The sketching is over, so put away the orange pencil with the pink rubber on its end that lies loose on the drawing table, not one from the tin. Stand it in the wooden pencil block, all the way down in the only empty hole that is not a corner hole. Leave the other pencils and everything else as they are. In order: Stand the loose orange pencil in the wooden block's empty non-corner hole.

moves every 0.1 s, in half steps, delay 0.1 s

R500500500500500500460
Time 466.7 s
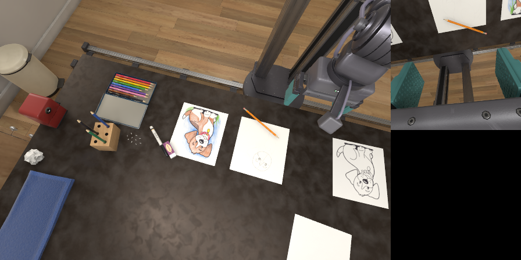C570 R562599303500600500404500529094e575551324

R501500502501508502460
R504500504504520503460
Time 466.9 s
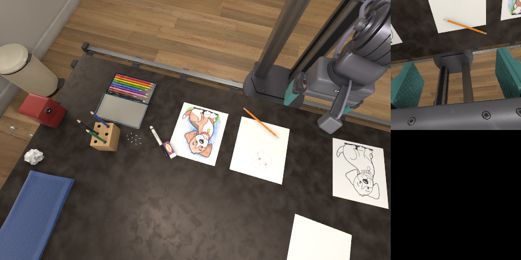C570 R562599303500600500405500530094e575551324

R505500506507534505500
R507500510509548509460
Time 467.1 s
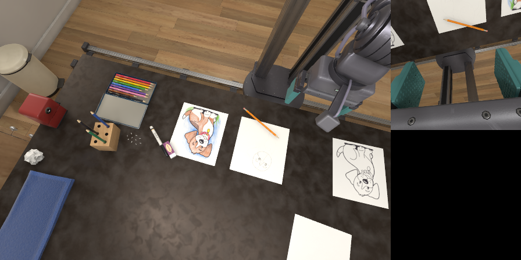C570 R563599303498600502408498540082e576551324

R508498512509558513460
R512498514511568517460
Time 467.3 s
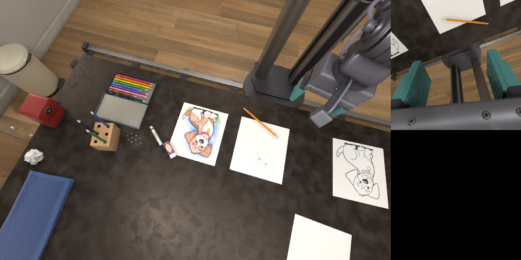C570 R563599305495600506418492557064e578551323

R512496514510572520460
R509494513506572521500
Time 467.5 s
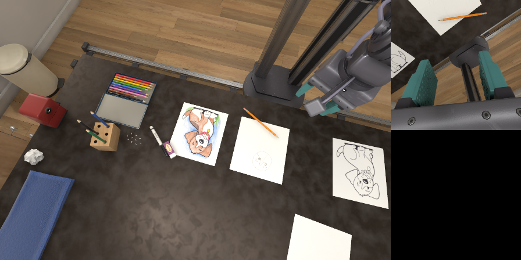C570 R565599306491599512435485575047e581551322

R509492513504572522500
R511492513504572525500
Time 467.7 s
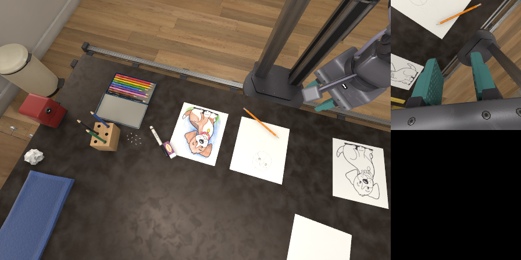C570 R565598307486598516457479588029e583550322

R511492513502572526500
R509492513499570530500
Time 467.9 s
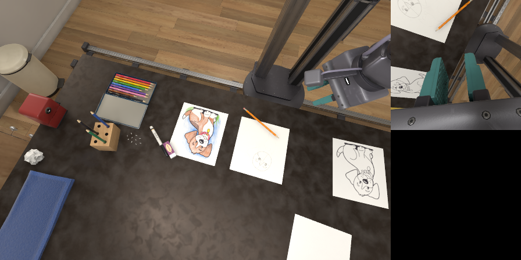C570 R567597309482596521482476595024e586550321

R509490513497570530500
R508490512496568533500
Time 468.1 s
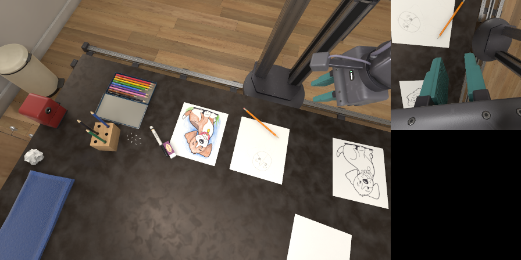C570 R567596310478594525508476597024e589550320

R510490511493568535500
R508488512491566536500
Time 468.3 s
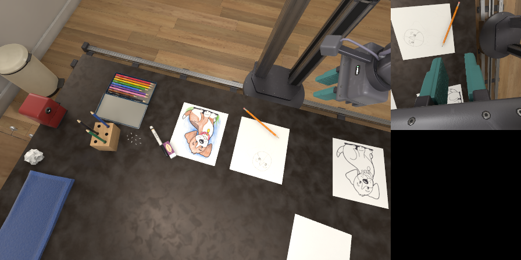C570 R568595311473592529532480592024e591551320

R508488512490560534500
R506488508492550529500
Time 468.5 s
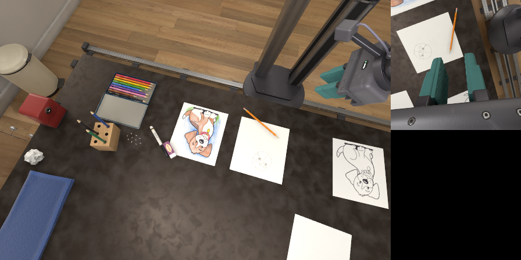C570 R569594312469589533553488584024e594551319

R505490506492540524500
R504492504493530517500
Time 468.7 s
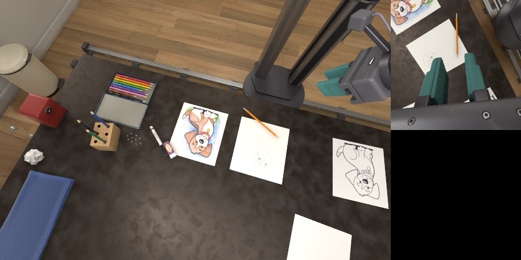C570 R570593313466587535566495575024e595551319

R504496503496518511500
R501498502
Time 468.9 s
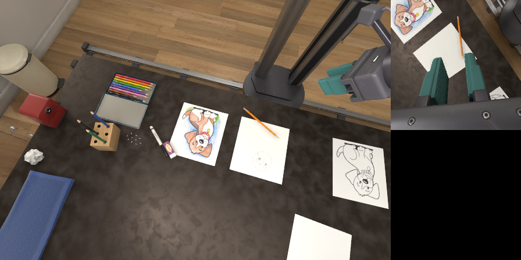C570 R570593313465586536571500570024e596550319

hold
hold
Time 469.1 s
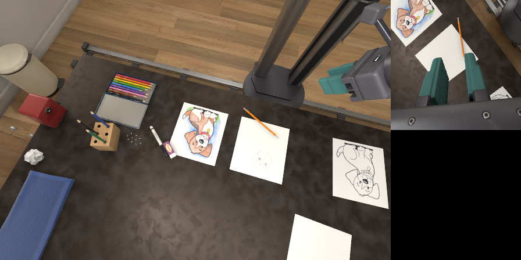C570 R570593313465586537572500570024e596551319

hold
R500504500
R500512500e500512500
R500522500e500522500
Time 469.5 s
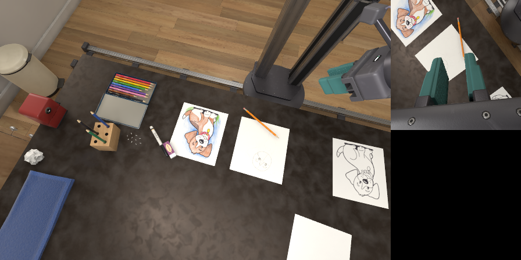C570 R570593313465586537572500570024e596551319

R500532500e500532500
R500542500e500540500
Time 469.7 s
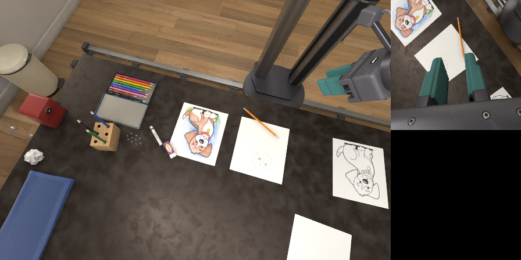C570 R570595313465586537572500570024e596554319

R500550500e499546503
R500558500e497548504
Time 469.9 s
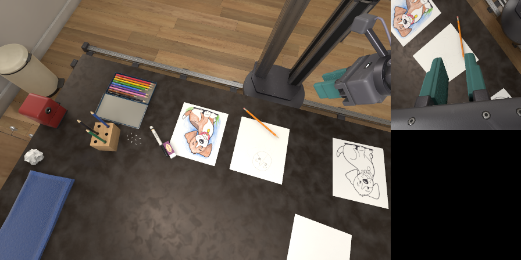C570 R570600313465586537572500570024e596559319

R500564500e496550504
R500564500e497548504
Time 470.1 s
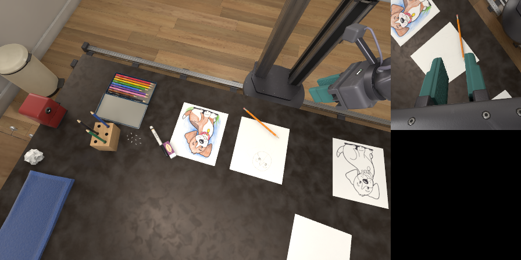C570 R570605313465587536572500570024e596564319

R500558500e498548501
R500560500e500548500
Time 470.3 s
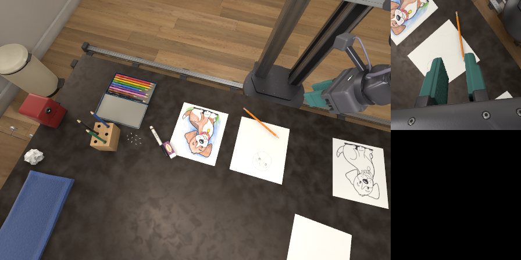C570 R570610313466587535572500570024e596569319

R500558500e500548500
R500558500e500548500
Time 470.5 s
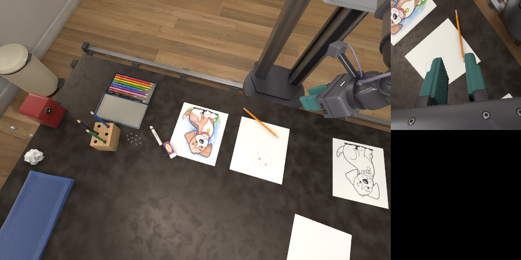C570 R570615313466587535572500570024e596574319

R500558500e500548500
R502560499e500548500
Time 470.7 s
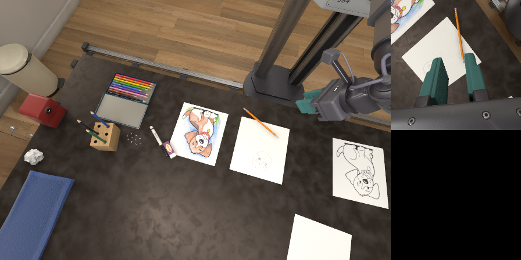C570 R570620313466587536572500570024e596579319

R500560500e500548500
R500560500e498548501
